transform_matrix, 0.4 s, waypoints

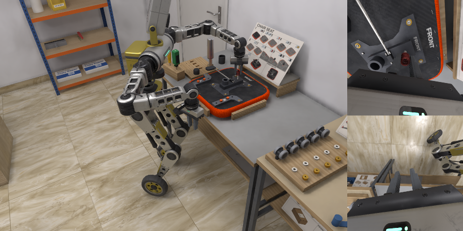R 354 -382 208, 1 1 -100, -87 49 0, 26. L 501 271 152, 0 1 -100, 98 17 0, 22. Base. Camera 636 -1413 1127, -27 74 -62, 95 29 -7
right matrix: -0.492 -0.870 0.010 0.354 -0.870 0.492 0.014 -0.382 -0.017 -0.002 -1.000 0.208; gripper: 0.026
left matrix: -0.175 0.985 0.003 0.501 0.985 0.175 0.005 0.271 0.005 0.004 -1.000 0.152; gripper: 0.022
base: 0.000 0.000 0.000

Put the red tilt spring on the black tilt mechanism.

left matrix: -0.174 0.985 0.004 0.501 0.985 0.174 0.005 0.271 0.004 0.005 -1.000 0.125; gripper: 0.000
